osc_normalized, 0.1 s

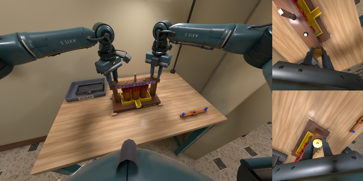R 525 -137 168, 0 0 -100, -57 -82 0, 27. L 485 84 167, 0 0 -100, -82 57 0, 27. Base. Head -4 42. Camera 113 -6 438, 74 -5 -67, -7 -100 0

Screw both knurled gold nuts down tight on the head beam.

[0.000, 0.001, 0.000, -0.012, -0.006, -0.173, 0.69, 0.002, 0.001, -0.001, -0.001, 0.000, -0.173, 0.69, 0.000, 0.000, 0.000, 0.000, 0.000]
